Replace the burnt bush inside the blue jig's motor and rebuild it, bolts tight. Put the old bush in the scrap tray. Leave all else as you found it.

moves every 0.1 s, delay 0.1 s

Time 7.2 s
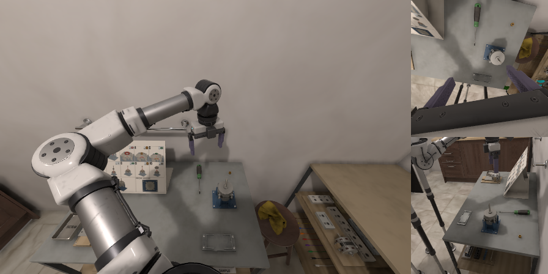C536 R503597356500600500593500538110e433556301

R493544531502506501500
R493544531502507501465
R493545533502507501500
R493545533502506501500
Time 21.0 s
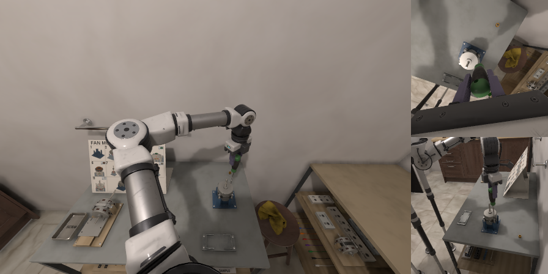C536 R536617359500600501574499567033e454556318

R500501501499441499500e500498499
R499501501499441499500e499504501
R500501500500441500500
R500501499500441500500e499499499
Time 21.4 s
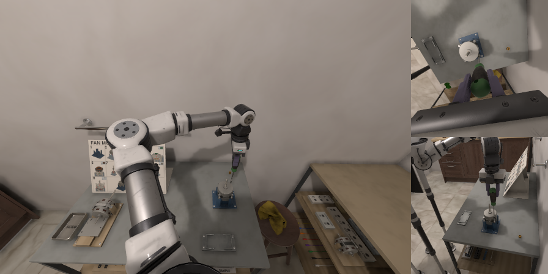C536 R535617359500600500498500600033e454556318

R500501499500441500500e498504500
R500501499500441500500
R500501499500441499500e498505501
R500501499500441499500e498505501
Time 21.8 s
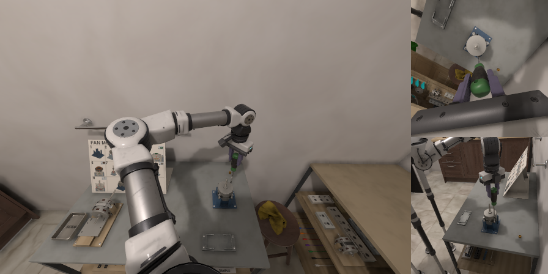C536 R535617359499600501423499564033e454555317

R500501500500441499500
R500501500500441499500e499502500
R501501499500440499500e499504501
R501501499500441499500e499504501
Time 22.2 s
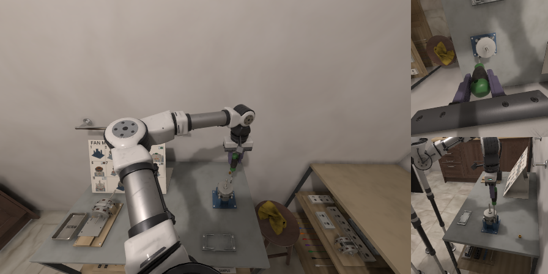C536 R535617359500600501401500484033e454555317

R501500500500445499500e499504501
R501496500500465499500
R501493500500490499500
R501493500500522499500
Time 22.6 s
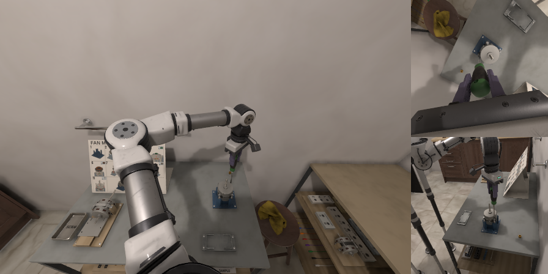C536 R535616358500600501430500429033e454556317

R500496500500548500500
R499499501500560500500
R500500501500561500500
R500500501500561500500e500510503
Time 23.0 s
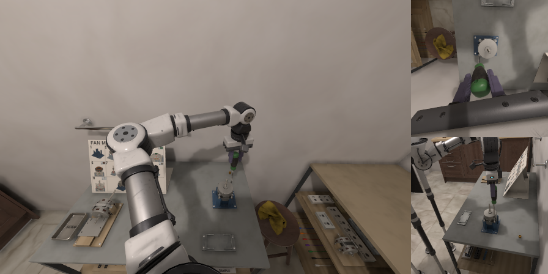C536 R535615358500600501401500488033e453559318

R501500501500562500500
R501500500500562500500
R501500500500562500500
R500500500500562500500
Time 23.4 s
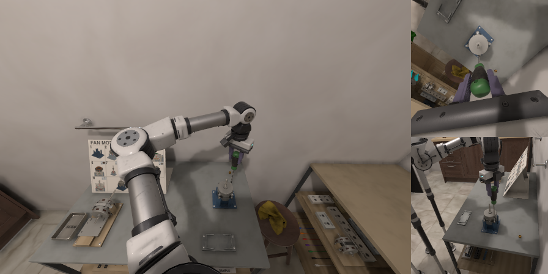C536 R535615359500600501428500570033e453564320

R501500500499562500500
R501500500499562500500
R501500500500562500500
R500500500500562500500
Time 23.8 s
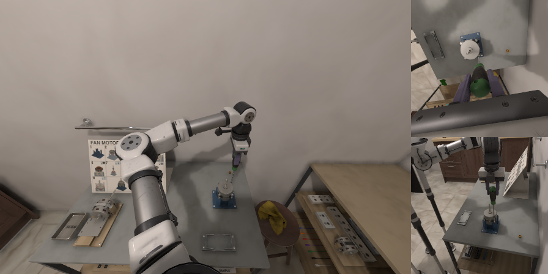C536 R536615359500600500510500600033e453569321

R500500499500562500500
R500500500500562500500e500499500
R500500499500562500500e500494499
R500500499499562500500
